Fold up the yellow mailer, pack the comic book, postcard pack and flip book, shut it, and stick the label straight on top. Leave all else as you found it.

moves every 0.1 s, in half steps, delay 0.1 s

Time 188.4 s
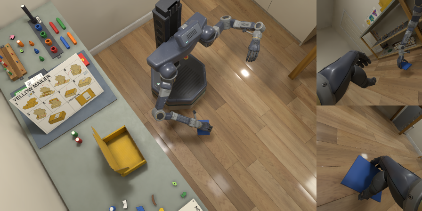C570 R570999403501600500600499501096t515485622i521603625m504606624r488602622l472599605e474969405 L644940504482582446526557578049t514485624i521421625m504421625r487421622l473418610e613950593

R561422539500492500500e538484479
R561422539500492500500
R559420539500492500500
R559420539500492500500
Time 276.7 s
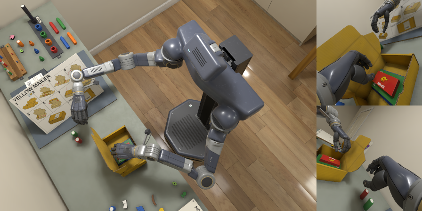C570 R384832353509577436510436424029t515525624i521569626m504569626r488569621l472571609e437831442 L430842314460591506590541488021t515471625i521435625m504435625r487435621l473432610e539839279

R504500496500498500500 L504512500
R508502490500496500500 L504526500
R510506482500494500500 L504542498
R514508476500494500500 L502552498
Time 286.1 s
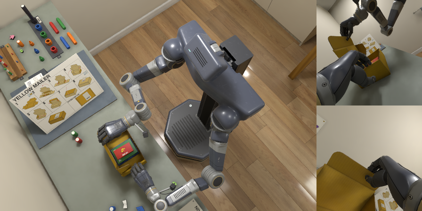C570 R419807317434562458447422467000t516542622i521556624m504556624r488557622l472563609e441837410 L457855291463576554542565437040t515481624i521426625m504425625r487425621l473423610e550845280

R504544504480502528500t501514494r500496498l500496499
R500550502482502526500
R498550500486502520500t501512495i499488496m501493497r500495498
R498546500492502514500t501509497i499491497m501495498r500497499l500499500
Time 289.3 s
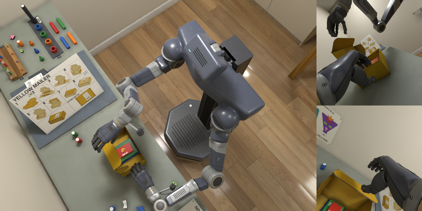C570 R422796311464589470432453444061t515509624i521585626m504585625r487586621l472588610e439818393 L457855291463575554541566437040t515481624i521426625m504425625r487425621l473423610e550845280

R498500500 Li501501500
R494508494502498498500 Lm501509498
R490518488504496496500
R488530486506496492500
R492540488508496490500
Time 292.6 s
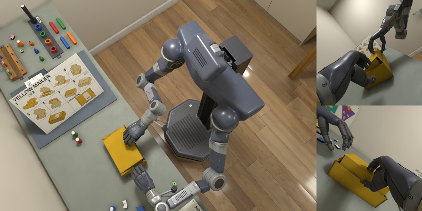C570 R446847327465588468434452442036t517526623i521577625m504577625r487574622l473576609e459859420 L459847287464576554542564436036t515481624i521426625m504433623r487426621l473423610e551840277

R510524508518500482500t499491501i499505500l500504500 L510482490
R508526508514500486500m499501500r500503500 L504492498
R506520506510500490500t500496500i501500500
R504512504506500494500t500498500i501497500m499498500
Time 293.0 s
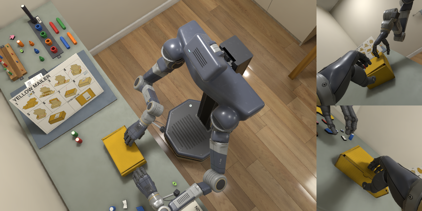C570 R449851328477595479429469437050t515517624i520582625m504583625r487578622l473581609e457857415 L461842284464577553542564436040t515481624i521426625m504426625r487426621l473423610e551838275

R502502504502500496500l499501500e494494498
R502494504i500497500m500496500
R502474502m501496501
R500456502
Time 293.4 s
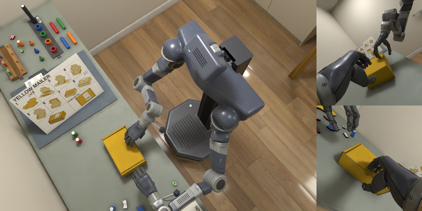C570 R449853329481597483428475436051t515515624i521580625m503582625r487580621l472582609e456856415 L461842284464577554542564436040t515481624i521426625m504426625r487426621l473423610e551838275

R500456502m500499500
R500464502
R502480502
R502492504
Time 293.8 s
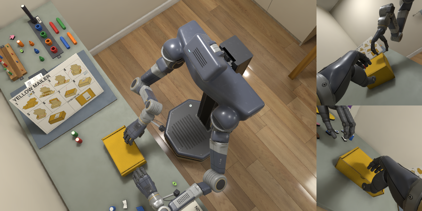C570 R449844329481597483428474436049t515515624i521579625m504579625r487580621l472582609e453852409 L461842284464577554542564436040t515481624i521426625m504426625r487426621l473423610e551838275

hold
hold
R500500502e492494502
Re474476508
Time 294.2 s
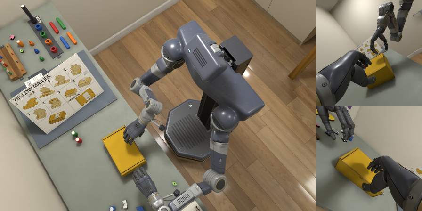C570 R450843329481597483428474436050t515515624i521579625m504579625r487580621l472582609e453851409 L461842284464577554542564436040t515481624i521426625m504426625r487426621l473423610e551838275

Re454456517
Re448442519
Re448436519
Re452430517
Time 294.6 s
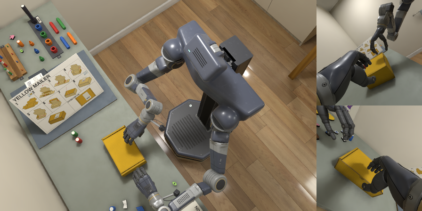C570 R449843329481597483428474436050t515515624i521579625m504579625r487580621l472582609e444843412 L461842284464577554542564436040t515481624i521426625m504426625r487426621l473423610e551838275

Re456426517
Re462422515
Re466418513
Re472414508
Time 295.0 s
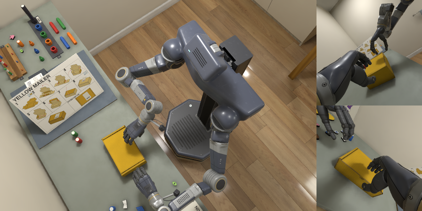C570 R449843329481597483428474436050t515515624i521579625m504579625r487580621l472582609e435827415 L461842284464577554542564436040t515481624i521426625m504426625r487426621l473423610e551838275

Re478412506
Re484406504
Re490412504
Re496440502
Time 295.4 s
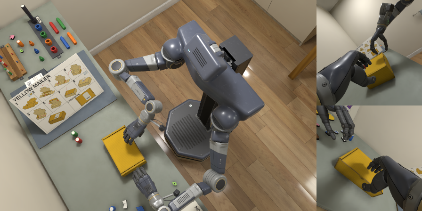C570 R449844329481597483428474436050t515515624i521579625m504579625r487580621l472582609e430807417 L461842284464577554542564436040t515481624i521426625m504426625r487426621l473423610e551838275

hold
hold
R500498502
hold
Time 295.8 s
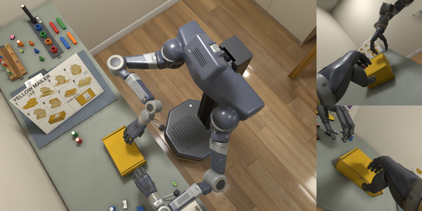C570 R449843329481597483428474436050t515515624i521579625m504579625r487580621l472582609e429800417 L461842284464577554542564436040t515481624i521426625m504426625r487426621l473423610e551838275

R500500504
R496498512502500494500
R490494524504498488500t500501500r500499500l500499500
R481490544506496480500t500505500i500498500m500499500
R473488562506496470500t500502500m500498500r500498500l500498500e499506596
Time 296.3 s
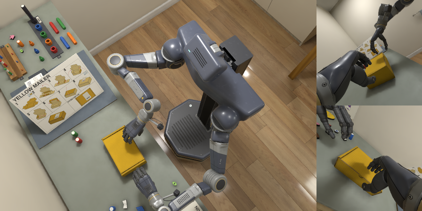C570 R448843331486598484427479435049t515515624i521579625m504579625r487580621l472582609e429800421 L461842284464576554542564436040t515481624i521426625m504426625r487426621l473423610e551838275

R467486574507496464500t500504500i500498500e506510612
R465486579507496464500t499500500m500498500r500498500l500498500e516514608
R465486581507498464500t500504500i500498500m500499500e522518602
R465488585509500464500t499500500m500498500r500498500l500498500e525520590
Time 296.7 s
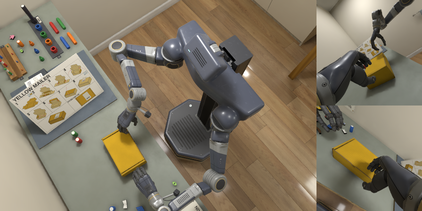C570 R443841346510599489426500432044t515518624i521577625m504577625r487578622l472580609e430802444 L461842284464576554542564436040t515481624i521426625m504426625r487426621l473423610e551838275

R463490587509502462500t500504500m500499500e529520576 Le500498496
R463490587509502462500t500499500i500498500m500498500r500498500l500498500e529516562
R463492593509504466500t500504500m500499500e531514558
R463494599512506468500t500499500m500498500r500498500l500498500e531514554
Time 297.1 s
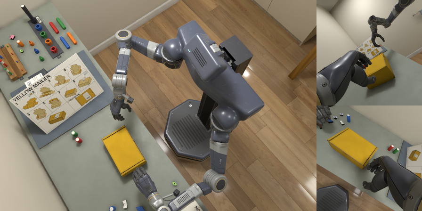C570 R435838365537593495429525434040t515520624i521575625m504576625r487576622l472578609e437806462 L461842284464577553542564436040t515481624i521426625m504426625r487426621l473423610e552837275

R464498603512508472500t500504500i500499500m500499500e533508552
R464502605512512476500t500499500i500498500m500498500r500498500l500498500e535506549
R464504607512518482500t500504499m500499500e537502547
R464504607514522484500t500499500m500498500l500498500e537496545
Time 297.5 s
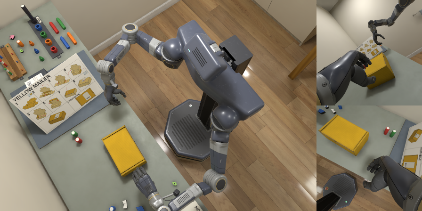C570 R428837387556583498433545441037t515522624i521574625m504574625r487574622l472576609e444809474 L461842284464577554542564436040t515481624i521426625m504426625r487426621l473423610e552837275

R466504607514526486500t500503500m501500500r500499500e535490539
R468504606516528490500t500500501i500498500m500498500r500498500l500498500e539488541
R470506606516528494500t500504500m500499500e537488535
R468506606514528496500t500501500m500497500r500498500l500498500e536488531
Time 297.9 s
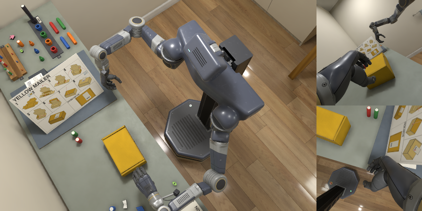C570 R421838410564576494428557460034t515523624i521572625m504573625r487572622l473574609e453807483 L461842284464577554543564436040t515481624i521426625m504426625r487426621l473423610e552838275

R468506606514528496500t500504499i500499500m500499500e532486528
R470508606514530496500t500499500i500498500m500498500r500499500l500498500e532484526
R470508606514530498500t500503499i500499500m499500500r500499500l500499500e526486520
R470508606516530498500t500499500i500498500m500498500r500498500l500498500e522482516
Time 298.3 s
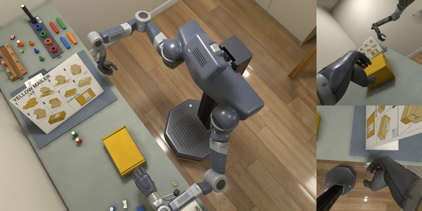C570 R414840434565575487424563482029t515526624i521570625m504570625r487570621l473572609e462805490 L461842284464577554543564436040t515481624i521426625m504426625r487426621l473423610e552838275

R470510606516532498500t500503500i500499500m500499500l500499500e518486512
R470510604516532500500t500500501i500498500m500497500r500498500l500498500e512488508
R472512604518532500500t500504500m500499500e508482506
R472510602518534500500t500500501i500498500m500498500r500498500l500498500
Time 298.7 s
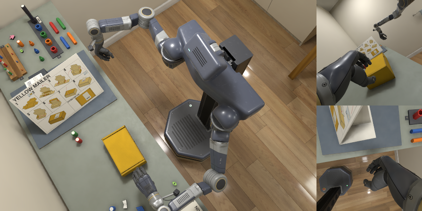C570 R406842457562575480424565508026t515527624i521568625m504569625r487568621l473571609e466802493 L461842284464577553542564436040t515481624i521426625m504426625r487426621l473423610e552837275

R473508600518534502500t500504499r500499500
R475510594518532502500t500499500m500498500r500499500
R479510582516528502500l500499500
R483508568514524504500i500501500m500501500r500499500e492490496
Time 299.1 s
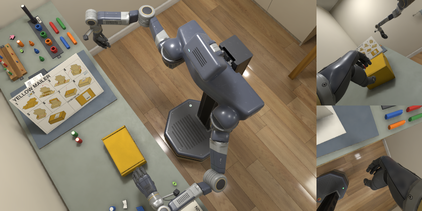C570 R400845479557578474430562535022t515530624i521566625m504567625r487567621l473569609e467799493 L461842284464577553542564436040t515481624i521426625m504426625r487426621l473423610e552837275

R487506552512518504500t500504499i500499500m501500500e492490496
R491504538510514502500t499500500m500499500e496494496
R496500520t500503499 Le498498500
R500500508502502502500t500506499i500497500m500498500e496498498
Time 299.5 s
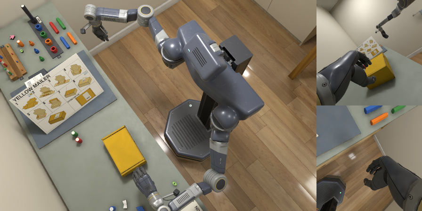C570 R396847491552581473436558550021t515530624i521566625m504566625r487566621l473568609e465798493 L461842284464577553543564436040t515481624i521426625m504426625r487426621l473423610e552837275

Rt500498500i500500501m500500501 Le498504498
Rt500497501
R504498498i500501500m500501500
R504500498
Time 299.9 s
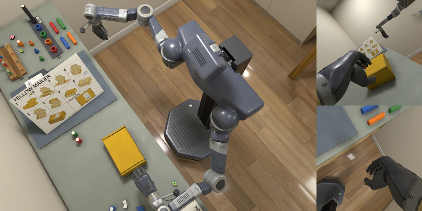C570 R396847492551582473436557551020t515530624i521565626m504565626r487566621l473568609e465796493 L461842284464577553542564436040t515481624i521426625m504426625r487426621l473423610e552837275

R502488498e496496498 L502490500e498490500
R502472498e496480498 L502472500e498474500
R504458500e496464498 L502456500e498460500
R504448500e496454498 L504448500e498454498
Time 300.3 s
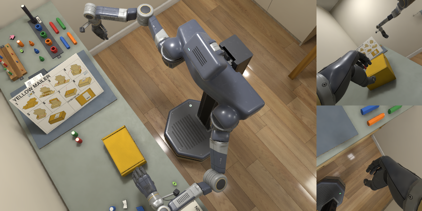C570 R396844492551582473436557551022t515528624i521565625m504566625r487566621l473568609e465795493 L461839284464577553543564436040t515481624i521426625m504426625r487426621l473423610e552835275

R504448500e496454498 L504450500e498456498
R502456500e496460498 L504458500e498460500
R502460500e496462498 L502462500e498460500
R502466500e498464498 L502466500e498462502
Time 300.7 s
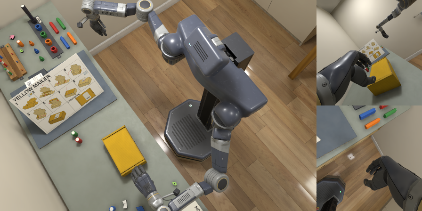C570 R396834492551582473436557551022t515528624i521565625m504566625r487566621l473568609e465785493 L461829284464577553543564436040t515481624i521426625m504426625r487426621l473423610e552826274

R504478500e498472500 L502480498e498470502
hold
hold
hold
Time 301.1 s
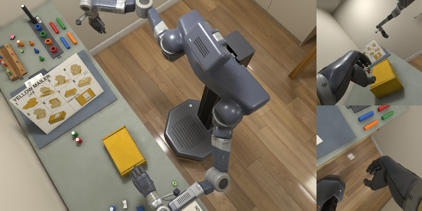C570 R396829492551582473436557551022t515528624i521565625m504566625r487566621l473568609e466779493 L461824284464577553543564436040t515481624i521426625m504426625r487426621l473423610e552820275

hold
hold
B499498502
B497495506
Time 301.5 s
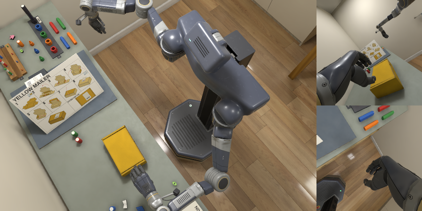C570 R396829492551582473436557551022t515528624i521565625m504566625r487566621l473568609e466780493 L461825284464577553543564436040t515481624i521426625m504426625r487426621l473423610e552820275

B495489512
B492483518
B489477524
B486472530
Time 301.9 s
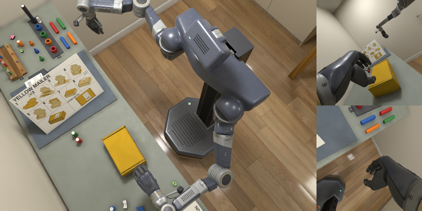C570 R392829491552582476433557549022t515528624i521565625m504566625r487566621l473568609e462780495 L465825286462576552545564438040t515481624i521426625m504426625r487426621l473423610e555820280

B484468535
L502498504 B482463540
B480458545
R500500500 B479454550
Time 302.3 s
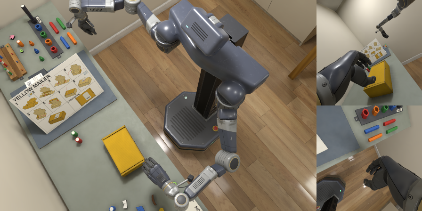C570 R380829490554582482428557541022t515528624i521565625m504566625r487566621l473568609e450780501 L476824294456577547552564444040t515481624i521426625m504426625r487426621l473423610e565820296

B477450554
B476446558
B474443561
B473440564
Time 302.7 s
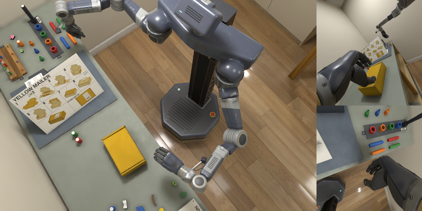C570 R362829484557582491423557528022t515528624i521565625m504566625r487566621l473568609e430780507 L490824308449577539561564453040t515481624i521426625m504426625r487426621l473423610e577820324

B472438567
B472436569
B471434570
B471433571
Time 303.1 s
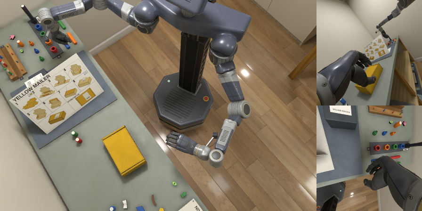C570 R342829474557582503418557512022t515528624i521565625m504566625r487566621l473568609e404780509 L503824327442577528569564467040t515481624i521426625m504426625r487426621l473423610e585820360

B471433571
B471434571
B471434570
B471435570
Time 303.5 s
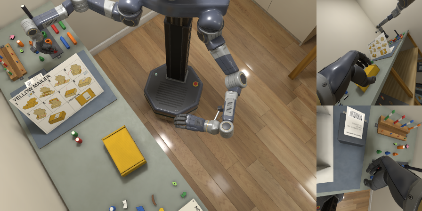C570 R323829459555582515418557494022t515528624i521565625m504566625r487566621l473568609e377780507 L512824351437577515575564482040t515481624i521426625m504426625r487426621l473423610e585820400

B472437568
B473439566
B474441563
B475444560
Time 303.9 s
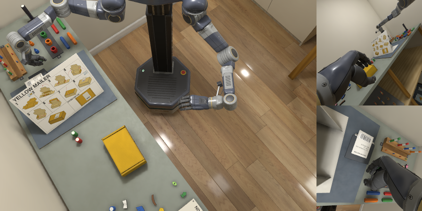C570 R309829441551582526421557477022t515528624i521565625m504566625r487566621l473568609e351780499 L516824374436577502577564498040t515481624i521426625m504426625r487426621l473423610e578820437

B476448556
B477452552
B479456548
B481460543
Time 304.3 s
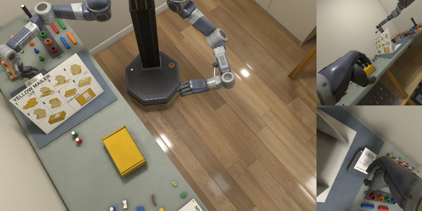C570 R301829424546582535426557464022t515528624i521565625m504566625r487566621l473568609e332780488 L516824393436577491576564511040t515481624i521426625m504426625r487426621l473423610e565820467

B483464538
B486470533
B488475528
B490480522
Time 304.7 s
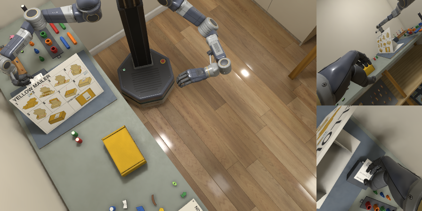C570 R296829413542582539430557456022t515528624i521565625m504566625r487566621l473568609e320780479 L514824405438577484574564519040t515481624i521426625m504426625r487426621l473423610e554820486

B492486515
B496492509
B498496504
hold
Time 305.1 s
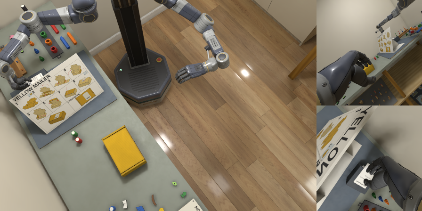C570 R295829408540582541432557453022t515528624i521565625m504566625r487566621l473568609e315780475 L513824410439577481573564522040t515481624i521426625m504426625r487426621l473423610e549820494

hold
hold
hold
R488500506496502502500
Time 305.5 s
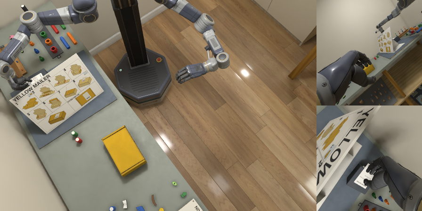C570 R295829408540582541432557453022t515528624i521565625m504566625r487566621l473568609e315780475 L513824410438577481573564522040t515481624i521426625m504426625r487426621l473423610e548820494

R474504508492502504500
R456514511486504506500
R440522513480506506500
R444528513480506506500
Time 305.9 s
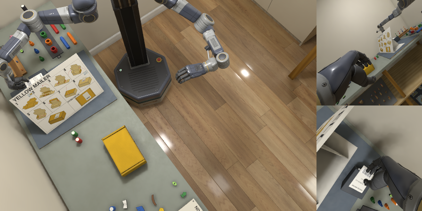C570 R288832409538586534429551451022t515528624i521565625m504566625r487566621l473568609e314781478 L513824410438577481573564522040t515481624i521426625m504426625r487426621l473423610e548820494

R458530511486506506500
R478530506492504504500
R494526502
R502516502
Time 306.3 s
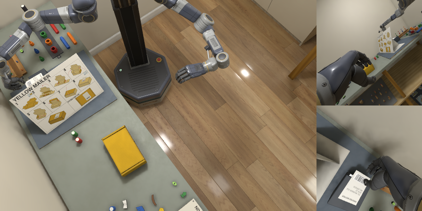C570 R280839410537590525426544449022t515528624i521565625m504566625r487566621l473568609e313786483 L513824410439577481573564522040t515481624i521426625m504426625r487426621l473423610e548820494

hold
hold
hold
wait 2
R504496504e500494504
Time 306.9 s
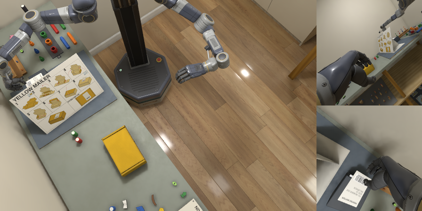C570 R280840410536590525426544449022t515528624i521565625m504566625r487566621l473568609e313788483 L513824410439577481573564522040t515481624i521426625m504426625r487426621l473423610e548820494

R506496504e500494504
R504496504e500494502
hold
hold
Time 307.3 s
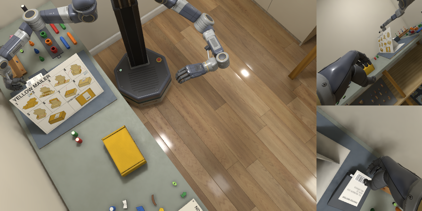C570 R281840411536590525426544449022t515528624i521565625m504566625r487566621l473568609e313787484 L513824410439577481573564522040t515481624i521426625m504426625r487426621l473423610e548820494

R500508502504500494500
R498520502510500488500
R498532502514500482500
R500540502516500478500
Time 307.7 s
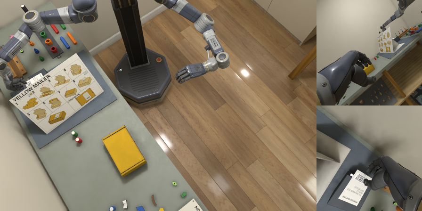C570 R280842411540587528428549451022t515528624i521565625m504566625r487566621l473568609e314787480 L513824410438577481573564522040t515481624i521426625m504426625r487426621l473423610e548820494

R504538504514500480500
R508526508510500486500t500501500r500499500l500499500
R512510512m500499500
R514500512t500504500i500496500m500496500r500496500l500496500
